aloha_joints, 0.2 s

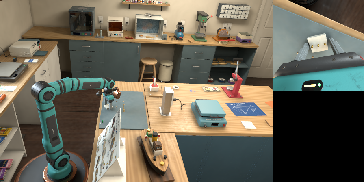R joints -46 -7 115 0 72 12, 418 365 23, 0 0 -100, -56 83 0, 71. Base. Camera 537 -1240 1127, 6 86 -51, 100 -4 6
[-0.796, -0.120, 2.006, -0.001, 1.255, 0.207, 0.64, 0.000, 0.000, 0.000]

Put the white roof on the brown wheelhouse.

[-0.795, -0.118, 2.005, 0.000, 1.256, 0.205, 0.46, 0.000, 0.000, 0.000]
